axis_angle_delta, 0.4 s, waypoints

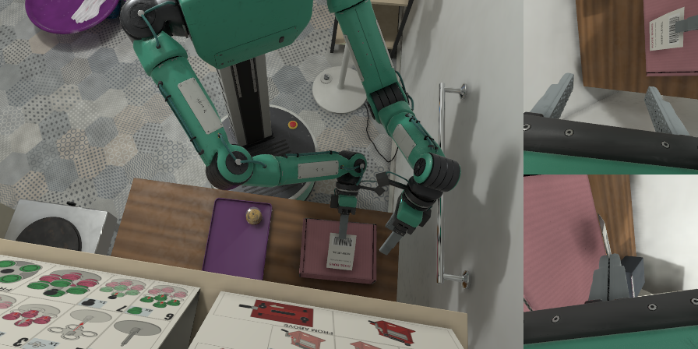R 643 60 159, 76 -41 -50, 44 -24 87, 0. L 728 114 369, 30 -49 -82, -58 59 -57, 86. Base. Camera 870 -200 1380, -37 8 -92, 36 93 -6

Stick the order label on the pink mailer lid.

right position: -1.9 1.0 -4.3; rotation: 0.02 0.99 0.16 0.1
left position: 0.0 0.0 0.0
base: 0.0 0.0 0.0
